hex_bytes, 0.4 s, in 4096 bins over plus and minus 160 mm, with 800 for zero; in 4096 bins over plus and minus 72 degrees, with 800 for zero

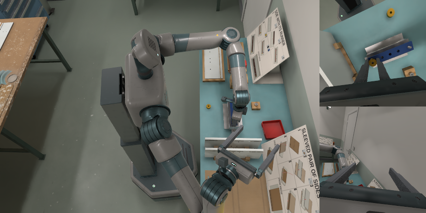R 247 884 371, 68 12 72, 73 -18 -66, 128. L 276 1375 691, 0 100 0, 31 0 95, 28. Base. Camera 2300, -10 85 51, 99 12 0

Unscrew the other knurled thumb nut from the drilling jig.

80080080080080080000080080180080B8002A9FD9800800800
